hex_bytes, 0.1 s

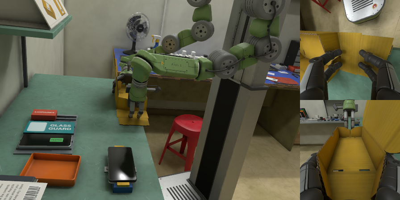R -48 467 1247, 15 29 -94, -99 -1 -16, 126, tips 18 -69 146, 18 75 143, -18 75 144, -18 -70 147. L -7 465 1006, -6 93 37, 16 37 -91, 42, tips 18 30 147, 18 -28 146, -18 -28 146, -18 30 147. Base. Camera 1336, 5 38 92, 99 -13 0

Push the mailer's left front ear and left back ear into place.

8008008008008008001A38008008008008127FF80080080080080D7F97FF7D4812800800800A4D800800800800800800800800800800800800800800800
